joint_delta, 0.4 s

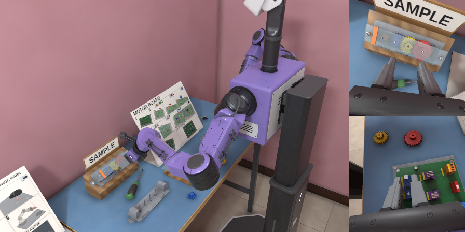R joints 110 41 22 131 16 -1 43, 286 -89 51, -6 65 -76, 100 9 0, 20. L joints 121 113 41 127 24 59 32, 448 465 135, 62 16 -77, 25 -97 0, 45. Torso joints 790. Base. Camera -429 1110 987, 57 -64 -51, -76 -65 -4

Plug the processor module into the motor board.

R495478505498501527500491 L501498499499500501501500 B500500500
